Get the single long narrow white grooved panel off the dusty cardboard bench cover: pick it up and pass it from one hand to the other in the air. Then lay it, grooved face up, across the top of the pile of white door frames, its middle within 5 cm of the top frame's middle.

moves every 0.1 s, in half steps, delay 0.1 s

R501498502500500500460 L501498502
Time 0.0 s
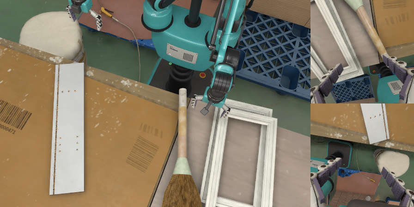C565 R428759473500600500408500539116e518670523 L562785377500600500408500539116e587672465

R496498495500498500460
R490502484499496498460
R474508462499492496460
R457516439498486494460
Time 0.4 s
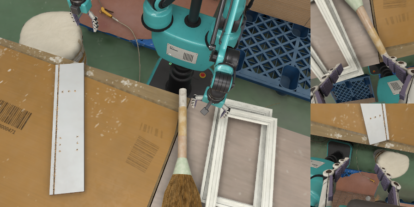C565 R427760471501600500407500537069e517670522 L562785377500600500408500539116e586672465

R444522418500482494474
R435526404499480492500
R431526399499478492500
R428526398497476492500
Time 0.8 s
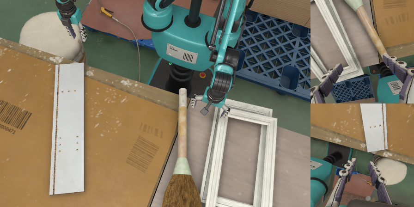C565 R418764458505600500404505528040e503670514 L562785377500600500408500539116e586672465

R428526396497476492500
R429528395497478492500
R429528395497478492500 L503496501
R429528395497478492500
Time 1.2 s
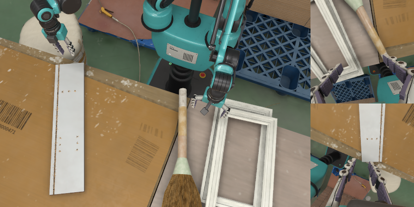C565 R405769440510600501402510515040e485675500 L562785377500600500408500539116e587672465

R430528397497476491500
R430526397497476491500
R431526399497478492500
R434526402497478492500
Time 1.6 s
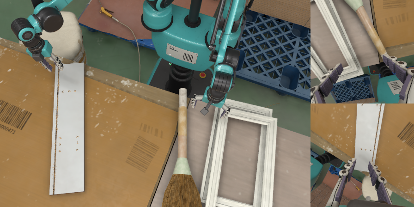C565 R393774423516599502401516501040e468686487 L562785377500600500408500539116e587672465

R444522418496482495500
R460516440497486497500
R477508466
R492500484
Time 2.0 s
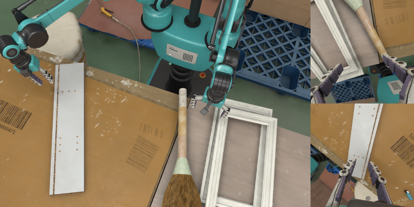C565 R384778409519598503402519491040e456702475 L562785377500600500408500539116e587672465

hold
R502496499498500501500
hold
R501496502
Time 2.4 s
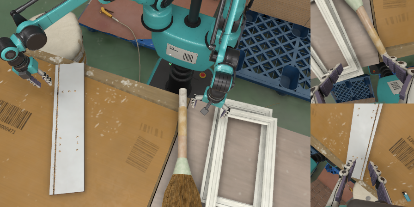C565 R383778408519598502402519490040e454705474 L562785377500600500408500539116e587672465

hold
R503498501
R503504501e497516497 L503496501e500508500
R503512501e497524497 Le502516506
R503518501e497532497 Le503522509
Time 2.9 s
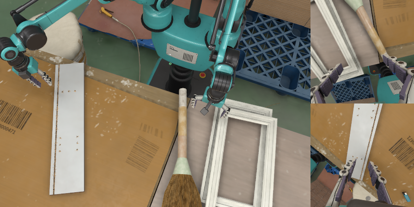C565 R383778408519598502402519490040e454705474 L562785377500600500408500539116e587672465

R503524501e497536497 Le505526513
R503530501e497542497 Le503532516
R503536501e497548497 Le504536518
R503542501e497552497 Le505542520
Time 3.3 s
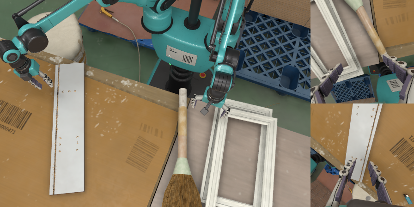C565 R383783408519598502402519490040e454710474 L562785377500600500408500539116e587676468

R503544501e497556497 Le505546521
R503548501e497560497 Le505550521
R503550501e497562497 Le505552521
R503552501e497562497 Le505554520
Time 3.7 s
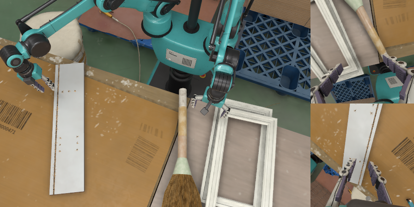C565 R383791408519598502402519490040e454718474 L562785377500600500408500539116e589683472

R503552501e497562497 Le504554518
R503552501e497562497 Le503554516
R503550501e497562497 Le503554514
R503548501e497558497 Le504552511
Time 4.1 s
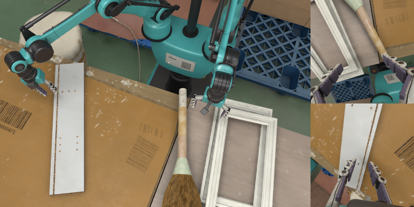C565 R383800408519598502402519490040e454727474 L562785377500600500408500539116e590692476

R503544501e497554497 Le503548509
R503540501e497550497 Le502544506
R503534501e497546497 Le501538504
R501528502e497540497 L503500501e501532502
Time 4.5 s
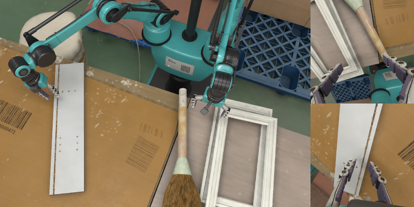C565 R383809408519598502402519490040e454735474 L562785377500600500408500539116e590700478

R501522502e497532497 Le500526500
R503516501e497524497
R503510501
hold
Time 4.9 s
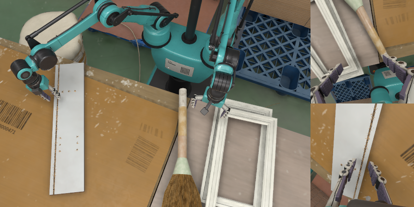C565 R383813408519598502402519490040e454740474 L562785377500600500408500539116e591705479

hold
hold
R503516501
R504534501
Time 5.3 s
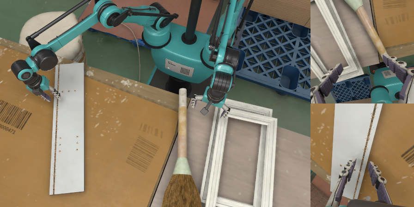C565 R383814408519598502402519490040e454741474 L562785377500600500408500539116e591706479

R504544501
R504544499
R503538501
R504532501
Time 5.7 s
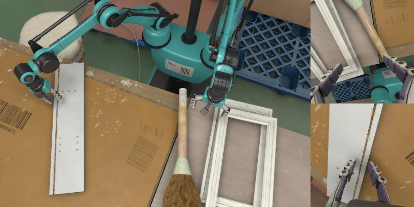C565 R383821408519598502402519490040e454742473 L562785377500600500408500539116e591706479

R517520505500502500500
R530514508500504500500
R558512514501510502500
R589512520501516502500
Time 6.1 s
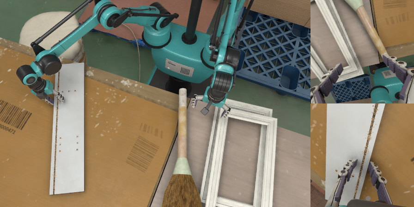C565 R385823408519598502402519491042e454741473 L563785377500600500408500539116e591706479

R614510524501520502500
R626510526500520500495
R630510526500520500500
R630510526500520500500
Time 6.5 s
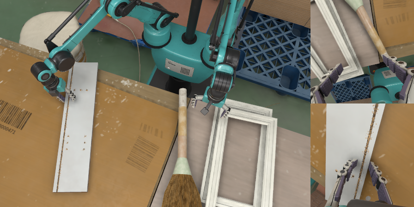C565 R401824412519598500402519502043e464729478 L563785377500600500408500539116e591706479

R630510526500520500500
R633510528501520497500
R635510527499520498500
R633508530500520500507
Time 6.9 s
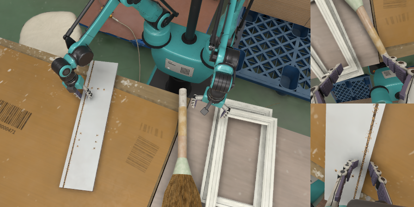C565 R421824416519598497403519513041e476719485 L562785377500600500408500539116e590706479

R635506529500520500500
R635504527501518497500
R633504528502518499500
R634504527499518496500
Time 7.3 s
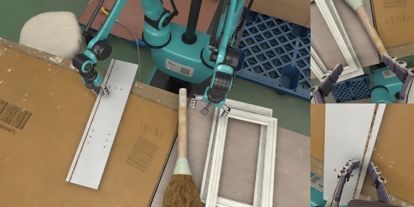C565 R441825420517598495405518525040e489712493 L562785377500600500408500539116e591706479

R633504528498518494500
R626504526499518496500
R603504521501514496500
R577498515500510494511
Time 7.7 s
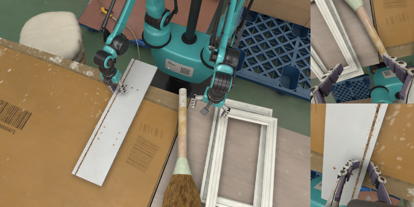C565 R462825424515599493408517535040e499708501 L562785377500600500408500539116e590706479

R546474509
R526448508499502496519
R511446513495502493500
R505460526492502488521
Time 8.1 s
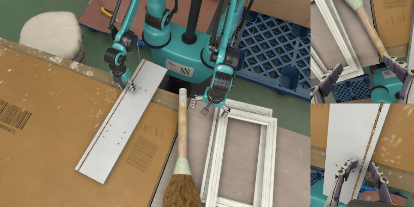C565 R471822425517598493410518539057e504707507 L563785377500600500408500539116e591706479

R501476546486504479500
R501480563479504471523
R502480578475504466500
R502478584475504464508
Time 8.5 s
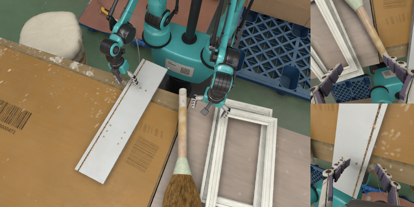C565 R472816432527595486413530539091e507706515 L563785377500600500408500539116e591706479

R503478588474504462500
R503478588474506462500
R503478586474504462500
R503478582475504464500
